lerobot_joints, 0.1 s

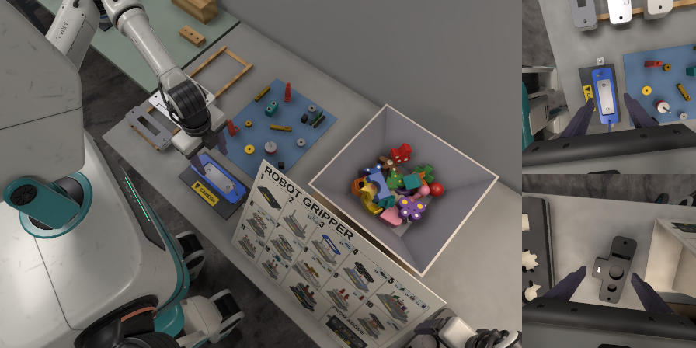R joints 99 62 -123 65 -75 70 -9, 495 -527 48, 0 0 -100, -16 99 0, 107. L joints 108 39 -116 131 -89 70 11, 320 140 98, -1 0 -100, 97 23 -1, 70. Torso joints 365. Base. Camera 235 -312 900, 19 38 -90, 83 -56 -7
{"right_j1.pos": 99.3, "right_j2.pos": 61.6, "right_j3.pos": -122.8, "right_j4.pos": 65.1, "right_j5.pos": -74.9, "right_j6.pos": 69.9, "right_j7.pos": -9.4, "right_grip.pos": 84, "left_j1.pos": 107.7, "left_j2.pos": 39.2, "left_j3.pos": -115.9, "left_j4.pos": 130.8, "left_j5.pos": -88.5, "left_j6.pos": 70.0, "left_j7.pos": 11.4, "left_grip.pos": 55, "t1.pos": 364.8, "forward.pos": 0.0, "left.pos": 0.0, "turn_left.pos": 0.0}

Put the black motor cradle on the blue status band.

{"right_j1.pos": 98.0, "right_j2.pos": 61.5, "right_j3.pos": -123.0, "right_j4.pos": 65.5, "right_j5.pos": -74.9, "right_j6.pos": 68.4, "right_j7.pos": -4.5, "right_grip.pos": 84, "left_j1.pos": 107.7, "left_j2.pos": 39.2, "left_j3.pos": -115.9, "left_j4.pos": 130.7, "left_j5.pos": -88.5, "left_j6.pos": 70.0, "left_j7.pos": 11.4, "left_grip.pos": 55, "t1.pos": 364.7, "forward.pos": 0.1, "left.pos": 0.0, "turn_left.pos": 0.0}
